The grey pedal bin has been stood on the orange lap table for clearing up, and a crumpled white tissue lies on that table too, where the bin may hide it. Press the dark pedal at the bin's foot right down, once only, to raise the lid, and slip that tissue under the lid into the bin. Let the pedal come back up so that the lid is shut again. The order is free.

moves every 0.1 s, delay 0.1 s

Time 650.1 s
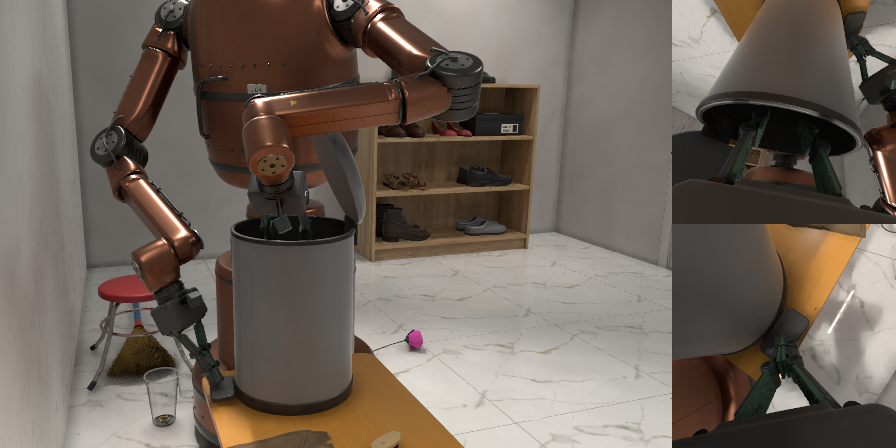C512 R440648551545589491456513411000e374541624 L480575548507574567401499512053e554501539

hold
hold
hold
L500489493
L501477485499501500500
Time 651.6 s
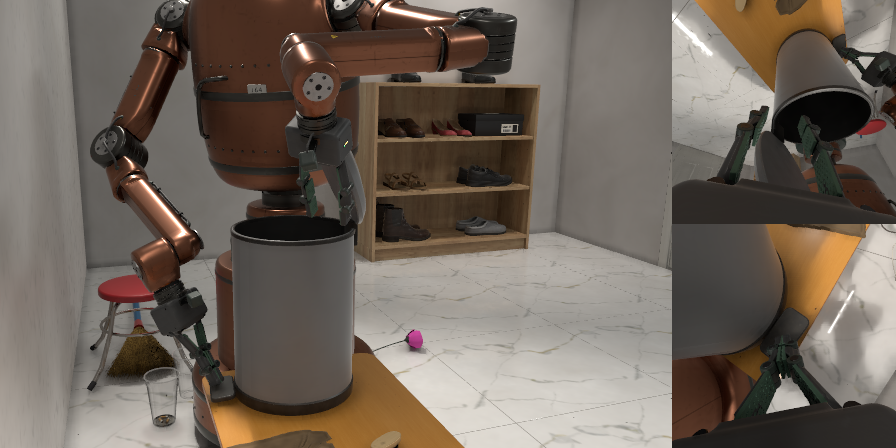C512 R440648551545589491456513411000e374541624 L504556524509588547412484545054e572480543

R499499500 L545516471491514509500
R499494500e494497499 L534513476493511506500
R499490500 L519508485
R499486500 L509503493498503501500
R500486501
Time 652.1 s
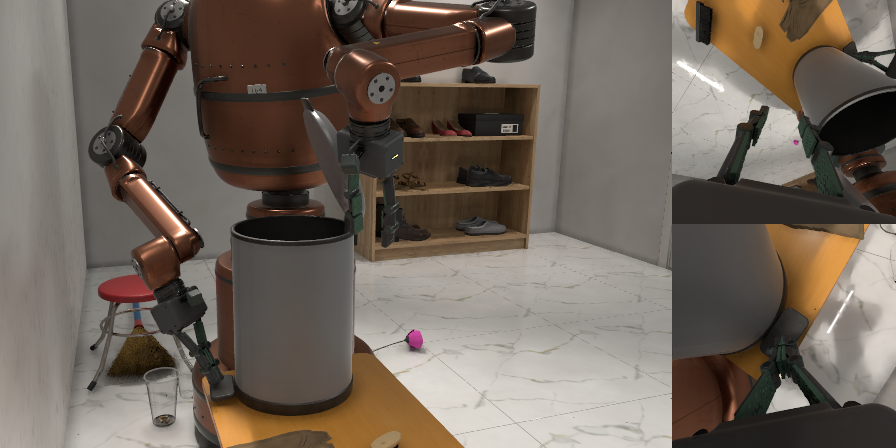C512 R440646551544589490456512411000e372540624 L519561514506593537423481561054e579476548

R500485501
R499484500
R498481500500500500540
R491475500500500500540
R483468501500500500540e472488504
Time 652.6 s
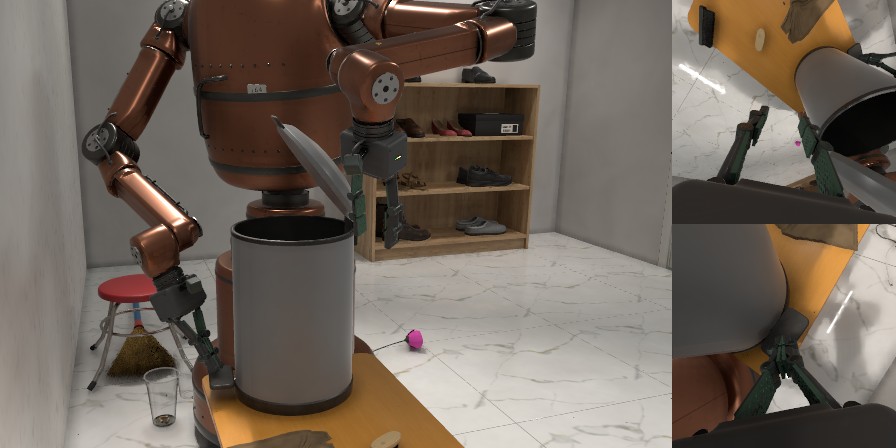C512 R440639551544589490456512411002e367539625 L519561514506593536423481561054e579476549

R472466501500500500540e465484506
R466469502500500500540e464482506
R468474502501500500540
R476478502501500499537
R487485501
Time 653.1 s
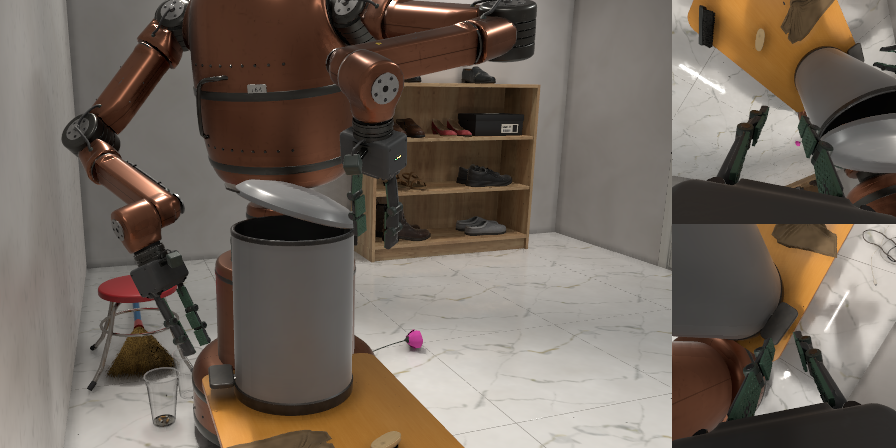C512 R429628552544589490455512411040e355534628 L519561514506593537423481561054e579476549

hold
hold
hold
hold
hold
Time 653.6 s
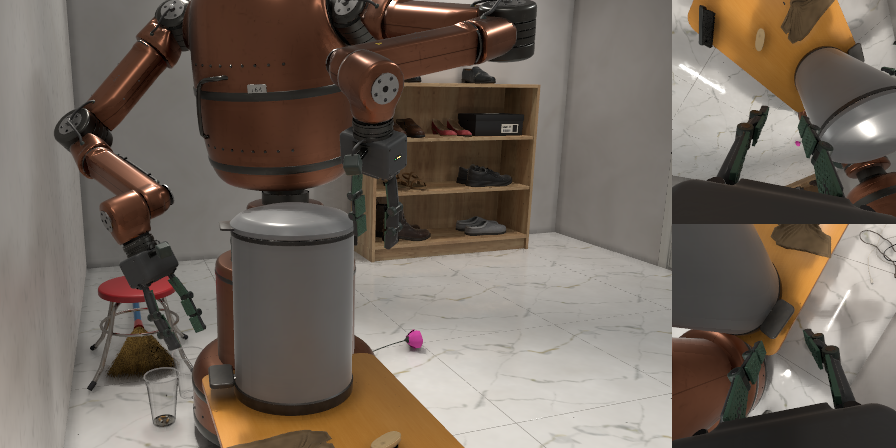C512 R426624552545589490455513411068e352532629 L519561514506593537423481561054e579476549

hold
hold
hold
hold
hold
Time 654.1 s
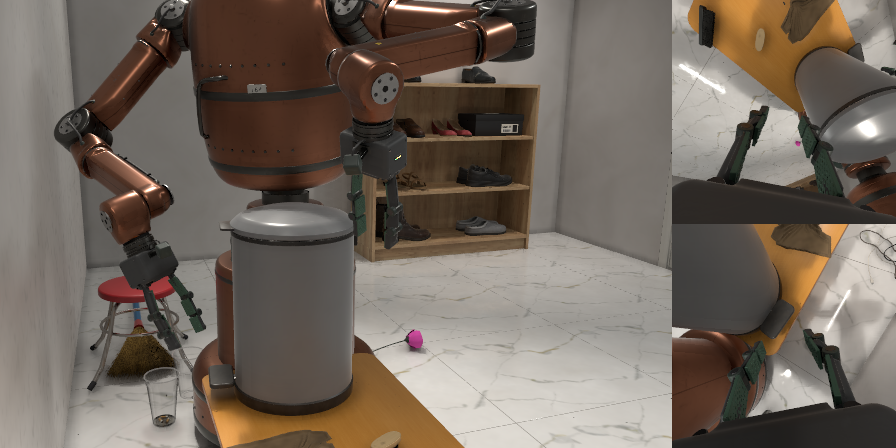C512 R426624552545589490455513411068e352532629 L519561514506593536423481561054e579476549

hold
hold
hold
hold
hold
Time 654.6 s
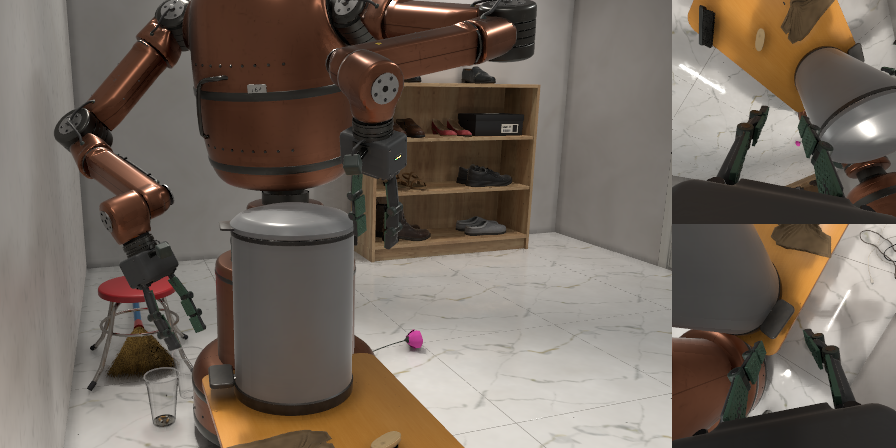C512 R426624552545589490455513411068e352532629 L519561514506593536423481561054e579476549

done
